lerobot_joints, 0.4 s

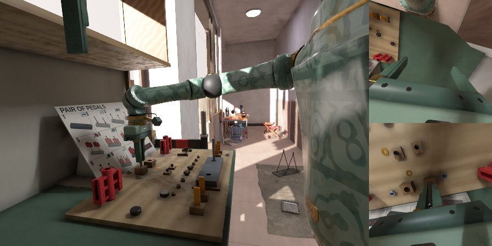R joints 95 29 -92 66 118 -100 70, 619 -222 870, 0 0 -100, 4 100 0, 9. L joints 137 51 -99 101 164 -131 99, 460 269 1141, 0 0 -100, 0 100 0, 110. Torso joints 265. Base. Camera 299 397 1078, 24 -96 -13, -97 -24 -5
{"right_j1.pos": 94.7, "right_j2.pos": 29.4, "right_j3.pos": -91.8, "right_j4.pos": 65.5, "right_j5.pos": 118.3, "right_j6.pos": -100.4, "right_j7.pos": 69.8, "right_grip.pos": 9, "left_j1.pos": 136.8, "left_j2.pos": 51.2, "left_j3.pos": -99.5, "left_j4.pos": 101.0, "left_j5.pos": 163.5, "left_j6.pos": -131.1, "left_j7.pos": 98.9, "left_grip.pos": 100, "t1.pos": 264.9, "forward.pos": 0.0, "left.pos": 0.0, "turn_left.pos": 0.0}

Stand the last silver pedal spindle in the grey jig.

{"right_j1.pos": 98.6, "right_j2.pos": 31.9, "right_j3.pos": -92.0, "right_j4.pos": 71.6, "right_j5.pos": 122.2, "right_j6.pos": -104.4, "right_j7.pos": 74.9, "right_grip.pos": 0, "left_j1.pos": 136.8, "left_j2.pos": 51.2, "left_j3.pos": -99.5, "left_j4.pos": 101.0, "left_j5.pos": 163.5, "left_j6.pos": -131.1, "left_j7.pos": 98.9, "left_grip.pos": 100, "t1.pos": 264.9, "forward.pos": 0.0, "left.pos": 0.0, "turn_left.pos": 0.0}
